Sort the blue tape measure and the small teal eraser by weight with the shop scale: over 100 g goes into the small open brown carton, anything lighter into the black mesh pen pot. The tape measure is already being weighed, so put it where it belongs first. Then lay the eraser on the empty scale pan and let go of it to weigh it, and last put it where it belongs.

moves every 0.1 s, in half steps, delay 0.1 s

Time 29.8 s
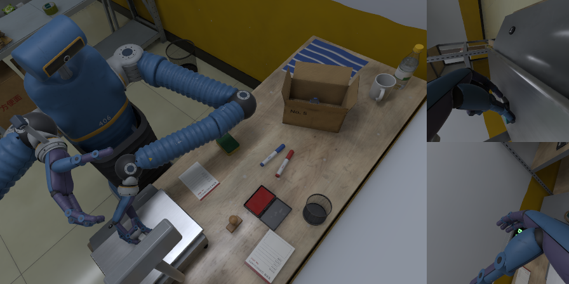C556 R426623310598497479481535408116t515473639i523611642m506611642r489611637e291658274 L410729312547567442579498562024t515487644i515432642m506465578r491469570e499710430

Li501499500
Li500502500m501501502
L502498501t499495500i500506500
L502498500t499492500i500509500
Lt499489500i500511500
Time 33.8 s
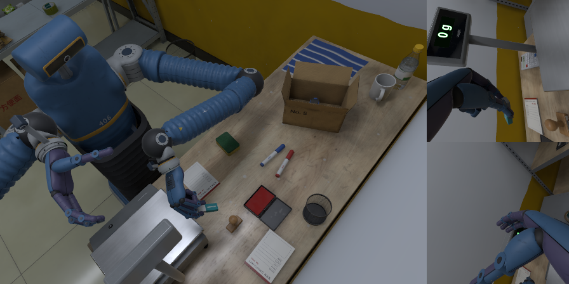C556 R426623310598497479481535408116t515473639i523611642m506611642r489611637e291659274 L466701324557580482504519598012t516479645i515443643m506462568r491464557e508700449

L581502510492468518500e505520521
L583502510492468518500e505520521
L583504510490468519500e503520520
L585506511490468517500e504522522
L587506511490470517500e503522520
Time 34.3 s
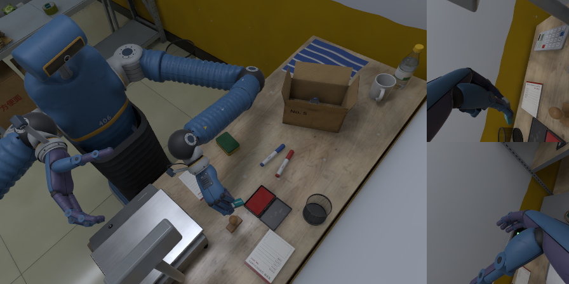C556 R426623310598497479481535408116t515473639i523611642m506611642r489611637e291659274 L488703326545589491471524593012t516479645i515443643m506462568r491464557e509704455

L589510510488470519500e503524520
L594510511487470520500e503524520
L596508513487470520500e503520520
L596510513487472520500
L600510512486472518500
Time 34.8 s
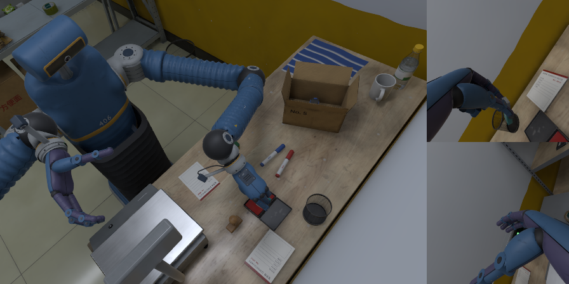C556 R426624310598497479481535408116t515473639i523611642m506611642r489611637e291659274 L512707328530595492442525578012t516479645i515443643m506462568r491464557e510709461

L602512513486470518500t499491500i502510496
L603512515486470516500
L603512517483470515500t499489501i502512496e499516511
L603512517483470515500t499491501i501509497e499514511
L597510516485472512500t499489500i501511496e499512504
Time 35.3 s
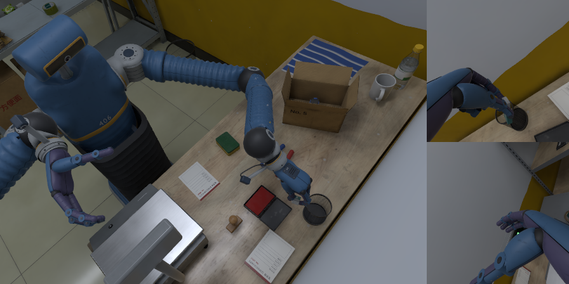C556 R426623310598497479481535408116t515473639i523611642m506611642r489611637e291658274 L542712331515598484418521553011t516478645i516443643m506463568r491464557e510714466

L580510515487476507500t499488500i501514495
L561504511489482505500t499486500i501515494
L531498507494490501500t500484500i502517493
Lt500490500i502511496
L498496500t499494500i501509497
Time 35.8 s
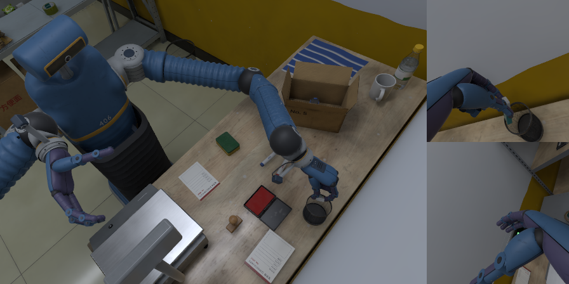C556 R426623310598497479481535408116t515473639i523611642m506611642r489611637e291659274 L556714333513597479410520539010t516478645i515443643m506463568r491464557e510716467

hold
hold
Lt500493500i501508497
hold
L498496499
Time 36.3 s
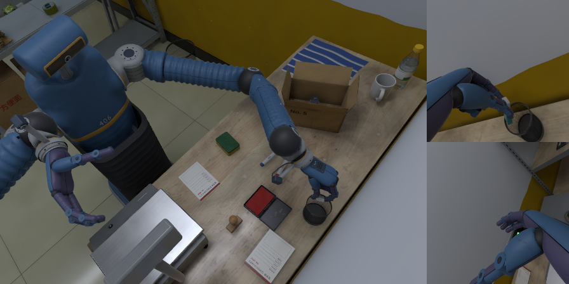C556 R426623310598497479481535408116t515473639i523611642m506611642r489611637e291659274 L556714333513597479411521539012t516479645i515443643m506463568r491464557e510716467

hold
L498496500
hold
hold
L499530504498500500500
L498568507
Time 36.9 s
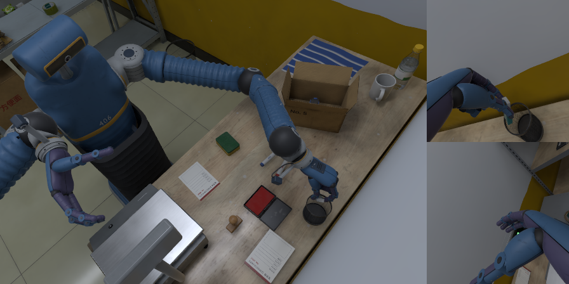C556 R426623310598497479481535408116t515473639i523611642m506611642r489611637e291659274 L556716333513597479411521539012t516479645i515443643m506463568r491464557e510717467

L500590506e494544516
L501584504e493538514
L499566502
L496560501t499491500i502510496
L500562498t498490500i502513495
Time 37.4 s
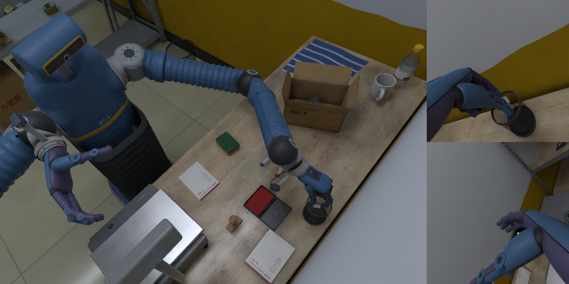C556 R425623311598496479481535408116t515473639i523611642m506611642r489611637e291658274 L555729334513597477410521539010t518477644i515442643m506462567r491464557e509724471

Lt498490501i502516494
Lt498490501i502520493
L505560495t498488500i502521491
L504502501500500500500t498485500i503522491
L502502501i503522491
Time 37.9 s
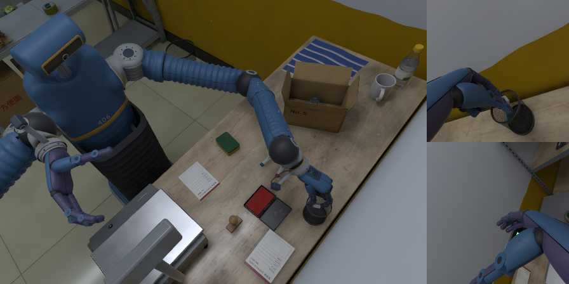C556 R426624310598497479481535408116t515473639i523611642m506611642r489611637e291659274 L555730334509597478410517540009t518475644i514441643m506462566r491464557e509725470

hold
hold
L497502503
hold
R500498502
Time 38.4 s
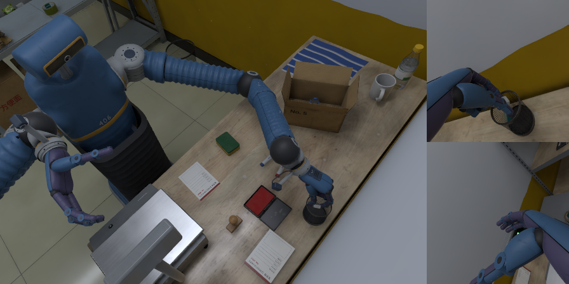C556 R426623310598497479481535408116t515473639i523611642m506611642r489611637e291659274 L555729334510597478410519539009t517476645i515442643m506463566r491464557e509725470

L499496502500500500500
hold
hold
hold
L498498500t499484500i503520492
Lt499493500i501510497
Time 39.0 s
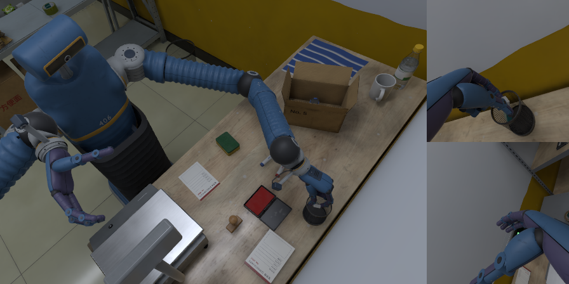C556 R426623310598497479481535408116t515473639i523611642m506611642r489611637e291659274 L555729334510597478410519539009t517476645i515442643m506463566r491464557e509725471

Lt501500500i499500500
Lt500501500i499499500
hold
Lt499501500i501500499
Lt499502500i501499499
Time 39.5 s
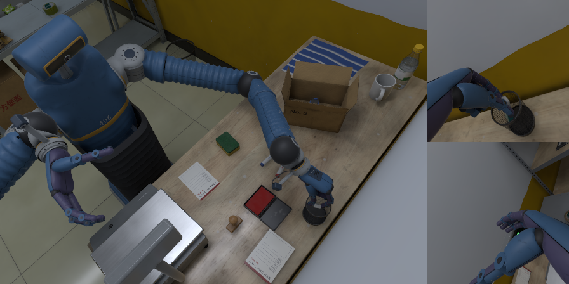C556 R426623310598497479481535408116t515473639i523611642m506611642r489611637e291659274 L555729334510597478410519539012t518478645i514440643m506463566r491464557e509725471

Lt499504500i501498499
Li500498500
Lt499504500
hold
L498504500501500496500t499503500
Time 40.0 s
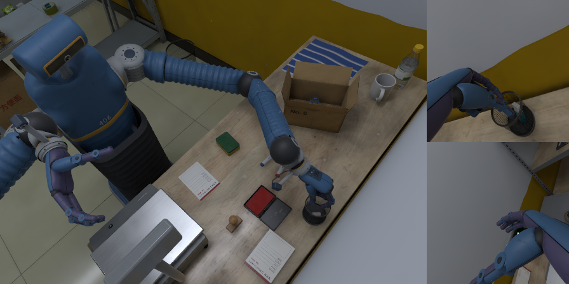C556 R426623310598497479481535408116t515473639i523611642m506611642r489611637e291659274 L555729334510597478410519539016t517481645i515437643m506463566r491464557e509725470

L500514498502500493500
L498494500
L499460502500498500500
L490432511493492504500
L475428525488486509500t498499500i500499500m500500504r500502505
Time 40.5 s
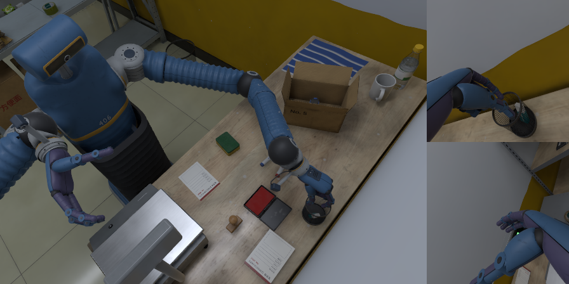C556 R426624310598497479481535408116t515473639i523611642m506611642r489611637e291659274 L555727334512597479410520539017t517482645i515437643m506463566r491464557e509724469

L468446537483482513500t498498500m500501506r500504508e504498522
L466462538479480514500t498497500i500500499m500504507r500503509e503506526
L466474536479480514500m500502508r500501507
L468482535481482513500m500499505r500501505
L473484530482484511500m500499505
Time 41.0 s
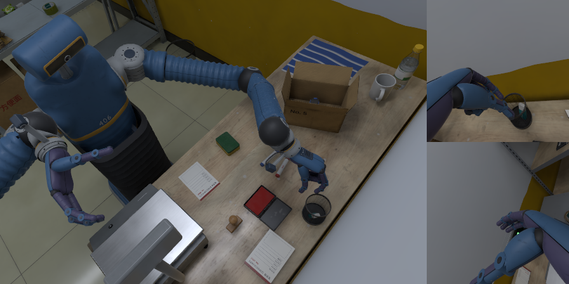C556 R426623310598497479481535408116t515473639i523611642m506611642r489611637e291659274 L547714341507593465403515521015t516481645i515437642m506466573r491468567e510723475

L477488522485486508500r500501502
L485492514491492504500
Lm501500503
L497496503
hold
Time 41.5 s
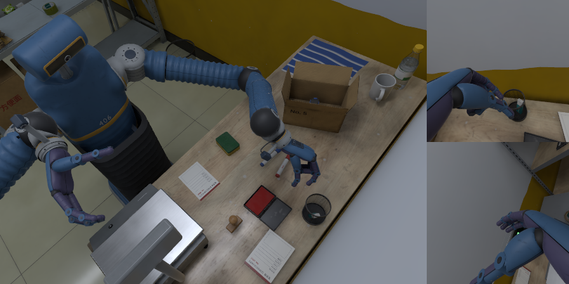C556 R426623310598497479481535408116t515473639i523611642m506611642r489611637e291659274 L543711345505589455401511510015t516480645i515437642m506464576r491469570e510727480

hold
hold
hold
hold
hold
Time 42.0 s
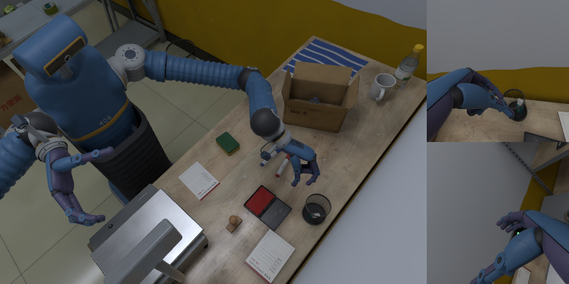C556 R426623310598497479481535408116t515473639i523611642m506611642r489611637e291659274 L543711345505589455401511510015t517480645i515437642m507464576r491469570e510727480

hold
hold
hold
hold
hold
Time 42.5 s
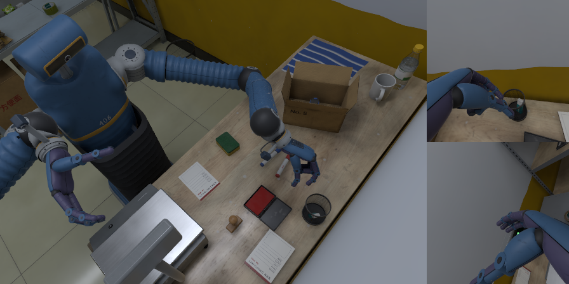C556 R426623310598497479481535408116t515473639i523611642m506611642r489611637e291659274 L543711345505589455401511510015t517480645i515437642m507464576r491469570e510727480

done
